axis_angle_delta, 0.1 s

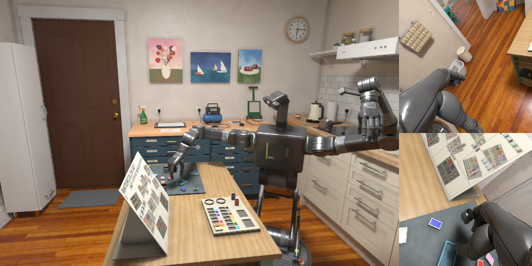R 440 -517 77, 0 0 -100, 92 -39 0, 29, tips 15 17 124, 15 77 125, 6 44 74, -10 40 66, -22 39 60. L 413 341 398, 0 0 -100, -100 0 0, 96, tips 15 12 123, 21 -106 124, 4 -106 125, -13 -107 122, -28 -104 102. Base. Camera 1556 89 632, -90 -38 -23, -39 92 0

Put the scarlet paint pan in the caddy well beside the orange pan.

right position: -4.0 -5.0 -0.2; rotation: 0.00 0.01 1.00 5.0; gripper: 2.8; thumb: 0.0 0.0 0.0; index: 0.0 0.0 0.0; middle: 0.0 0.0 -0.1; ring: 0.0 0.0 0.0; little: 0.0 0.0 0.0
left position: 0.0 0.0 0.0; rotation: 0.61 -0.78 0.12 0.1
base: 0.0 0.0 0.0
